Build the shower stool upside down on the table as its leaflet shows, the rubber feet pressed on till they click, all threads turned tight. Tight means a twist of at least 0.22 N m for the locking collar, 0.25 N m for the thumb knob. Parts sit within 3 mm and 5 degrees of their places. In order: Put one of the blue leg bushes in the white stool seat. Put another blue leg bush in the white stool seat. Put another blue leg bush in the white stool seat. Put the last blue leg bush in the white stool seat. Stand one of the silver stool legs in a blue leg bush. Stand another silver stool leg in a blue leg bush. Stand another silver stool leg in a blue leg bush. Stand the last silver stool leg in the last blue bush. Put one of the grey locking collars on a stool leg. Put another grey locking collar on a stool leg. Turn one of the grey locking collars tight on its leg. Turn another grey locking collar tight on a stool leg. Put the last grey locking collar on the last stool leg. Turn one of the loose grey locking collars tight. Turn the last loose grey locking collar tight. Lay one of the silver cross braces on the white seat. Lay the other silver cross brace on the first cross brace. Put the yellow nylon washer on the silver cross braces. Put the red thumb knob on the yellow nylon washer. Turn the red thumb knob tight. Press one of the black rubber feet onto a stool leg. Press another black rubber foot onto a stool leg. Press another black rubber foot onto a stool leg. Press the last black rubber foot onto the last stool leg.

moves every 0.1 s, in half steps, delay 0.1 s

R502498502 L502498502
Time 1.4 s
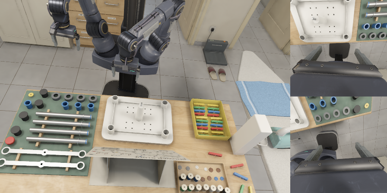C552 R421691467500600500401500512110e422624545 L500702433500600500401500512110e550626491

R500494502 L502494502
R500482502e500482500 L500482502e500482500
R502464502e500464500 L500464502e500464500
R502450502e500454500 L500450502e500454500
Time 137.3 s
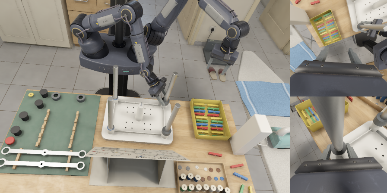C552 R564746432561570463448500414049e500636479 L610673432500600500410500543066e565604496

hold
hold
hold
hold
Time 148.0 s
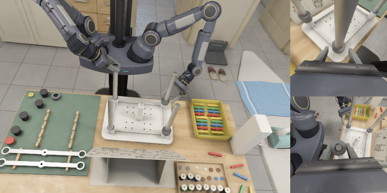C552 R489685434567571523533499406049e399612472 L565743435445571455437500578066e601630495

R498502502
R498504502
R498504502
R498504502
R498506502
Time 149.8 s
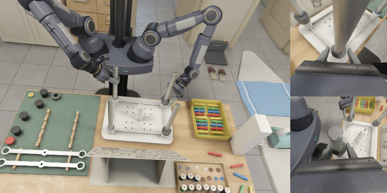C552 R489710434567570523533500406049e398622456 L561746432445571456437500578060e603635492

R498604502
R498592502
R498576502 L500498502500500500496
R498558502
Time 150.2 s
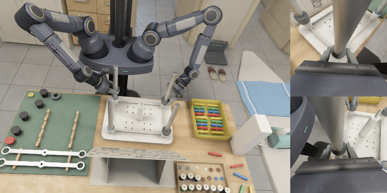C552 R489732434567570523533500406049e397637443 L561746432445571456437500578050e603635492

R498544502
R498532502
R498528502
R498522502
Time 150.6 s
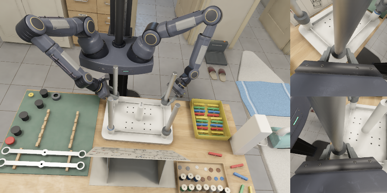C552 R489743434567570523533500406049e397645437 L561746432445571456437500578050e603635492

R498516502
R498508500
L500498502
hold
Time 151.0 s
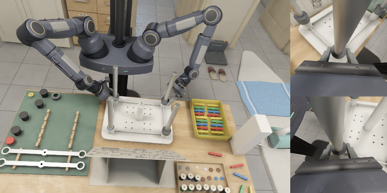C552 R489746434567570523533500406049e398648436 L561746432445571456437500578050e603635492

hold
R498500502500506500507 L500498502500508500500
R500498502500514500500 L498498502500520500500
R500498500500524500500 L498498504500538500500
R500498500500534500500 L496498504498554500500
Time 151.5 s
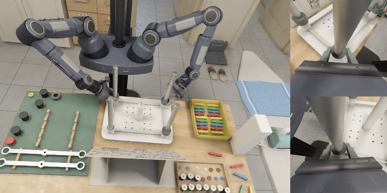C552 R489746434568571520529500404049e397648436 L561746432442571460442500582050e602634490

R500498500500546500500 L496498504498572500500
R500498498500554500500 L496498506500584500500
R498498498500558500500 L496498506500592500500
R498498498500562500500e478542493 L496500506498598500500
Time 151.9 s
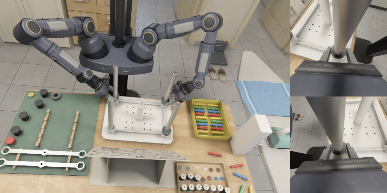C552 R489746434571571498498500400050e392649438 L561746433430571491487500599050e600637477

R498498500500560500500 L498500506498594500500
R498498500500556500500 L498500506500588500500
R496498500500548500500 L500498506500578500500
R496498500500540498500 L500498504498566502500
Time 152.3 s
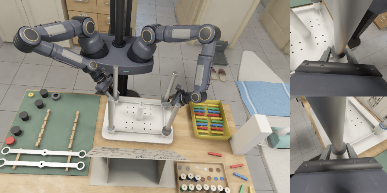C552 R489746433563571468455500411050e390659435 L561746434440571537552499585050e595643461

R498498502500530498500 L500498504500548502500
R498498502500520500510e514528486 L500498502500532500511
hold
hold
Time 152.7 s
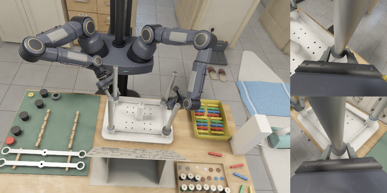C552 R489746432554571454436500423050e395668431 L561746434458571557580499560050e591646454

hold
L498500502
R500500502500492500500 L498500502500492500500
R500500502500480500500 L498498502500480500500
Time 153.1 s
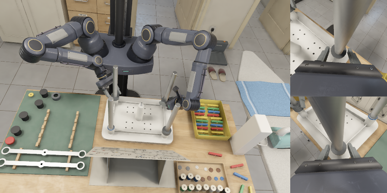C552 R488746433554571454435500424060e394668431 L561746434458571557581500559061e591646453

R500500504500460500500 L498498502498462500500
R502498504500444500500 L496498500498446500500
R502498506500428500500 L496498498500430500500
R502498506500416498500 L496498496500420500500e524474561
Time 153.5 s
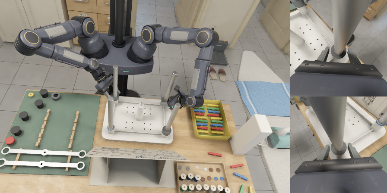C552 R489746433563571469457500410060e390659435 L561746434445571545563500577061e594645459

R500498508500406498500 L498498496500410500500
R496498508500402500500 L498498496500406500500
R496498508500402502500 L500498496500406502500
R494500508500404502500e573506464 L500498496498408500500
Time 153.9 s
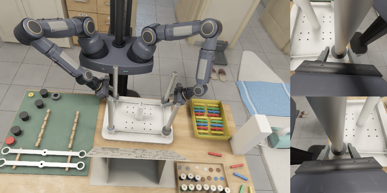C552 R489746434570570514520499402060e396648437 L560746433430571504505500600061e599639473

R496500508500418500500e571518464 L502498498498420500500
R496498506502432500487 L502498500500434500487
R496500506502450502500 L500498500500454500500
R496500504500470500500 L498498500500472500500
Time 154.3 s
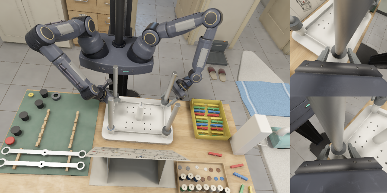C552 R489746435549571551573500431060e409650430 L561746432439571464448500586061e602635488

R498500504500492500500 L498498500500494500500
R500498502500512500500 L498498502500512500500
R500498502500536500500 L498498502498534500496e489496458
R500500500500556500496 L496498504498554500500
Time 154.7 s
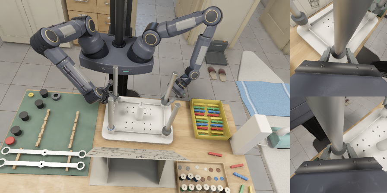C552 R488746435543571556579500439050e412651429 L561746432443571459441499581050e603635491

R502500500500574500500 L496498504498574500500
R500500498500584500500 L496498504498584500500
R500500496500594500500 L496498506498592500500
R500500496500598500500 L496498506498594500500
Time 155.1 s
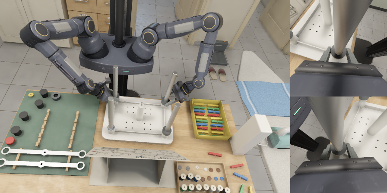C552 R489746434565571528540500408050e400648435 L561746433430570490485499599050e600637478

R498500496500592500500 L496498506498590500500
R498500498500588500500 L498498506498588500500
R496500498500580500500e483578479 L498498506498578500500
R496500500500570500511 L500498504498570500511
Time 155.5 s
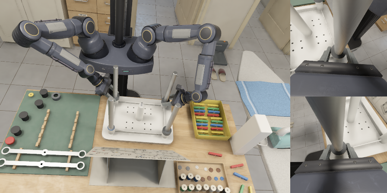C552 R489746433568571481474500403050e390654437 L561746434438571534548499588050e596643462

R496498500500556500500 L500498504498556500500
R498498502500536498500 L502498502500536500500
R500498502500512498500 L502498502500512502500
R500498504500488500500 L500498502498490502500
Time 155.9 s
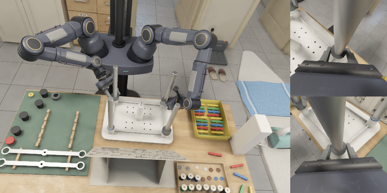C552 R488746433555571456438500422050e393668432 L561746434457571556578499562054e591646454

R502500504500460500500e471456527 L498500502498462500500
R502500504500438500500 L496498500500440500500
R500500504500424500500 L496498498500426500500
R500498508500416500500 L496498496500418500500
